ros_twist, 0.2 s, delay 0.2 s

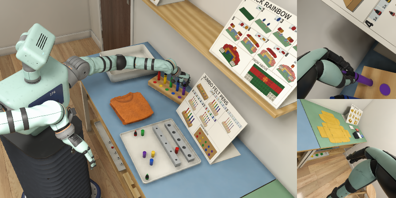R 477 -146 1187, 0 0 -100, 100 0 0, 81, tips 13 -10 103, 18 89 104, 3 90 105. L 405 757 902, 2 15 -99, -62 -77 -13, 6, tips 11 -29 105, 18 -50 106, 3 -47 104. Base. Camera 1005 -553 2064, -41 62 -67, 81 58 5

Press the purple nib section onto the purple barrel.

right_twist: {linear: {x: 0.002, y: 0.005, z: -0.001}, angular: {x: 0.00, y: 0.00, z: 0.00}}
right_gripper: {position: 0.081}
right_thumb: {thumb_x: 0.000, thumb_y: 0.000, thumb_z: 0.000}
right_index: {index_x: 0.000, index_y: 0.000, index_z: 0.000}
right_middle: {middle_x: 0.000, middle_y: 0.000, middle_z: 0.000}
left_twist: {linear: {x: 0.004, y: 0.008, z: 0.038}, angular: {x: 0.00, y: 0.00, z: 0.00}}
left_gripper: {position: 0.000}
left_thumb: {thumb_x: 0.002, thumb_y: -0.007, thumb_z: -0.003}
left_index: {index_x: 0.000, index_y: 0.000, index_z: 0.000}
left_middle: {middle_x: 0.000, middle_y: 0.000, middle_z: 0.000}
cmd_vel: {linear: {x: 0.000, y: 0.000}, angular: {z: 0.00}}
